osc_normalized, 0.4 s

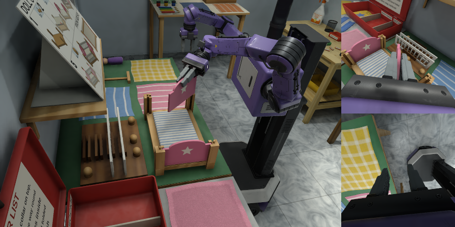R 350 -370 122, 0 0 -100, -100 -9 0, 43. L 485 195 258, 65 64 -41, 70 -71 0, 11. Base. Camera 662 1028 793, -13 -76 -63, -99 13 5

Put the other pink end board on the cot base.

[0.000, 0.000, 0.000, 0.000, 0.000, 0.000, 0.08, 0.102, -0.171, 0.000, 0.002, 0.003, -0.323, 0.99, 0.000, 0.000, 0.000]
